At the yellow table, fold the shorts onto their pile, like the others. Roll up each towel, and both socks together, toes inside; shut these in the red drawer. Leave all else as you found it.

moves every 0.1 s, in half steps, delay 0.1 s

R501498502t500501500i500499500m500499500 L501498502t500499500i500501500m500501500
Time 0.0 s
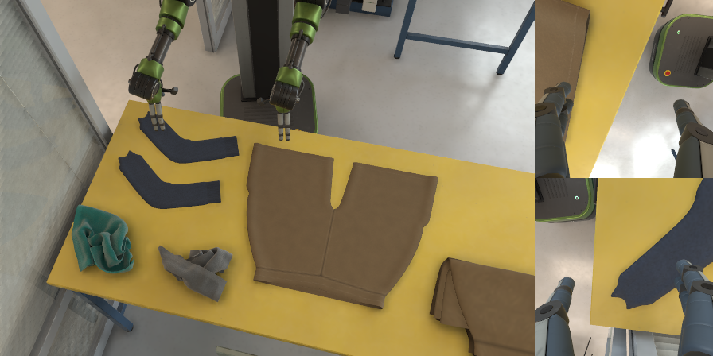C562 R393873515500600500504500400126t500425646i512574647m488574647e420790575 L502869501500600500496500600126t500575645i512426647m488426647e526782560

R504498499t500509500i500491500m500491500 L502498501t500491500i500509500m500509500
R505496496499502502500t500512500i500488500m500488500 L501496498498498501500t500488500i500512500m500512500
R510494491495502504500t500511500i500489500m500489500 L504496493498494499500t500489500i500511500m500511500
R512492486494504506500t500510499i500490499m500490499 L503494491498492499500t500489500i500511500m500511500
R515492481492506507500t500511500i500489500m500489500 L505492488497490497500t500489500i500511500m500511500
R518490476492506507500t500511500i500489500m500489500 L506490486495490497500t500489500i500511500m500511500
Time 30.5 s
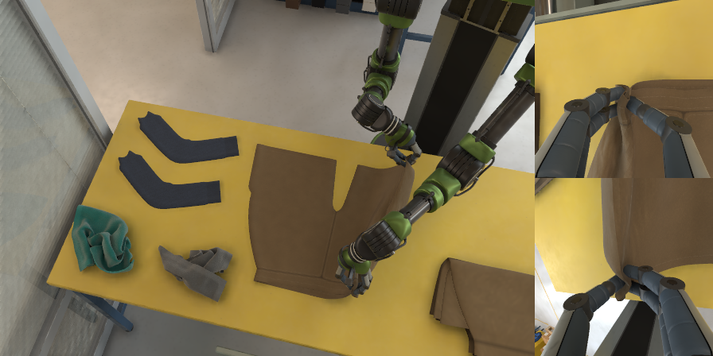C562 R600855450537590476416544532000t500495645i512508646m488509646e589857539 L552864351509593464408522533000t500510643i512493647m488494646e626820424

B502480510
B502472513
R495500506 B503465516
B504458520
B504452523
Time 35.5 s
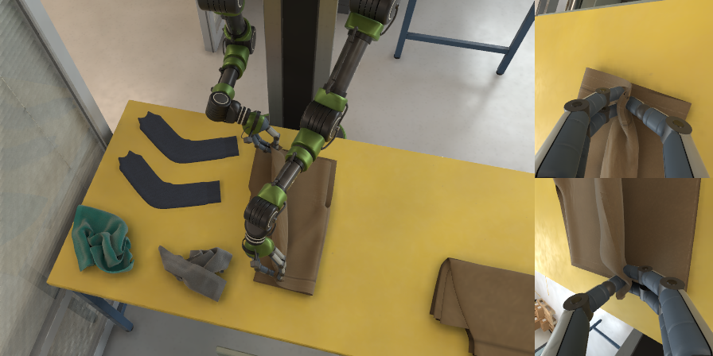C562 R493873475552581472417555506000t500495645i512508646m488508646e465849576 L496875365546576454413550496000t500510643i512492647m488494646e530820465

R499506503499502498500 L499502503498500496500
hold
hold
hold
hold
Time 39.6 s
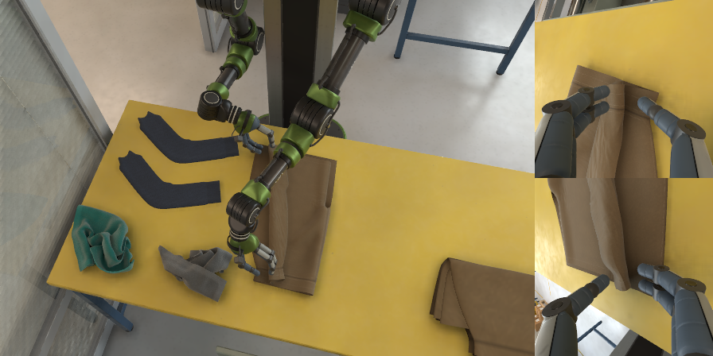C562 R486874476552580470418557507036t500473645i512526646m488526646e471849575 L486874367548574453415552495036t500527645i512474646m488474646e523815465

R504498498502500504500 L504496505502500504500
R505496496502500508500 L506494508503502507500
R507492490503500512500 L510492513508502512500
R509490487503502516500 L515490517509502516500
R511488482505502520500 L517488523513504518500
R514488478505504524500 L520488528514504522500
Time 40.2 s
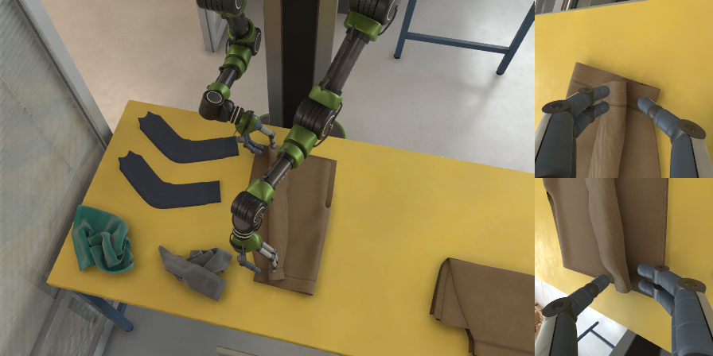C562 R487873475548583472415552508036t500473645i512526646m488526646e468850574 L487873369544578455412548497036t500527645i512474646m488474646e526819466

R515488475505502526500 L520488530516504526500
R515490475506504528500 L520490530517504527500
R515492475506504528500 L519492531517504527500
R517494475504504529500 L519494531517504527500
R517494475504502529500 L517494532515504528500
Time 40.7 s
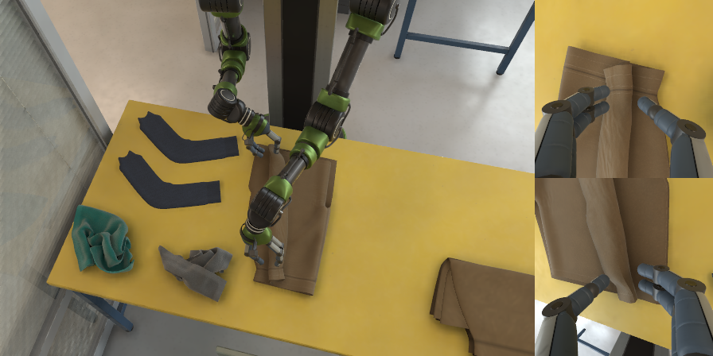C562 R489872469528592475406532512036t500473645i512526646m488526646e458853567 L490872375525590464404529505036t500527645i512474646m488474646e536828470

R517496475504502529500 L517494532515504528500
R517496475505502531500 L517496532515504528500
R517498475505504531500 L515498533515504528500
R516500473505504531500 L515502533515502528500
R516506473504504529500 L513506534516502530500
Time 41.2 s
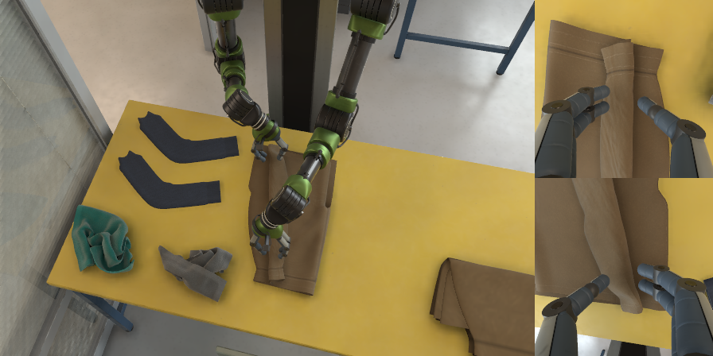C562 R492871464507597478402511515036t500473645i512526646m488526646e455856554 L493871382505596474401508510036t500527645i512474646m488474646e543834473

R516512473505502531500 L513510534516500530500
R517518475505502531500 L512514532516500530500
R516520477506502528500 L512518530515498528500
R515520480505502524500 L510518526512498525500
R510518484502502519500 L507514521509498520500
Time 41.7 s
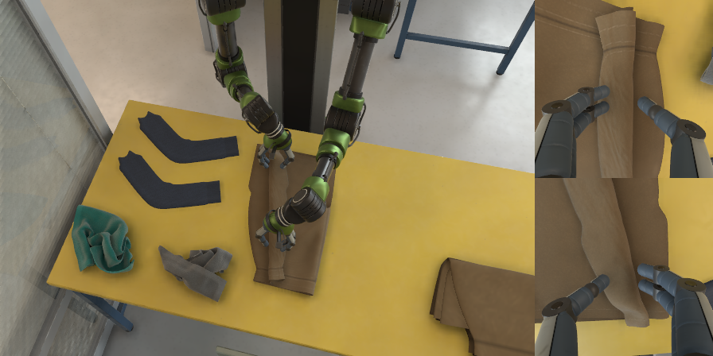C562 R495875458486597482402489517036t500473645i512526646m488526646e457857542 L495874389484598484401486509036t500527645i512474646m488474646e550839476

R508512488500502515500 L505510515507498515500
L504506509504500509500
hold
hold
R501500502
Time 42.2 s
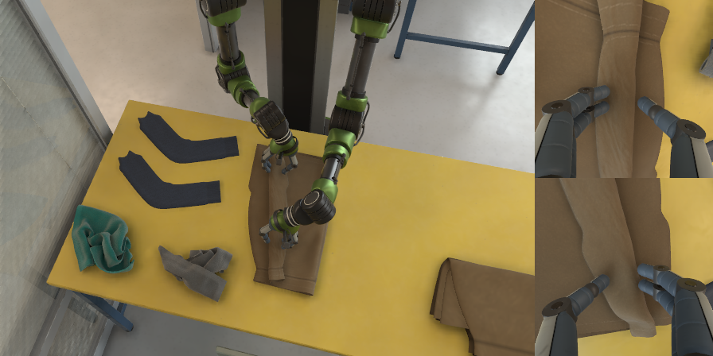C562 R496877456478596482403481517036t500473645i512526646m488526646e458857540 L495876391476596488403477508036t500527645i512474646m488474646e552840478

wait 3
L499498503
hold
hold
R501500502 L499500503
R501502502 L499504503
R501506502 L498506501
R501506502 L500506500
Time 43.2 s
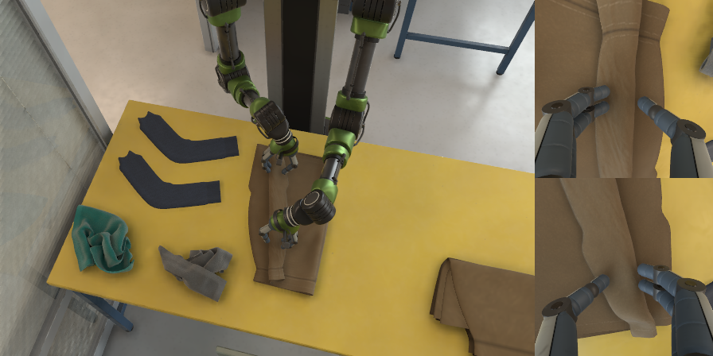C562 R496877456478596482403481517036t500473645i512526646m488526646e458857540 L495877391476596488403477508036t500527645i512474646m488474646e552840478

R494506501 L496504500
R486504502 L487504501
R477504502 L479502503
R473502504 L475502503
R470500503 L473500504
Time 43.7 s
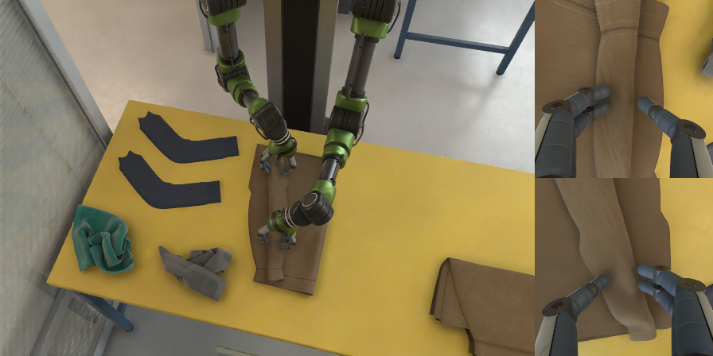C562 R494878456478596482403481517036t500473645i512526646m488526646e458857541 L494878391476596488403477508036t500527645i512474646m488474646e551840478

R470498503 L475496503
R473496504t500501500 L475494503
R473496504 L475494503
R473496504 L475496503
R472498502 L476498505
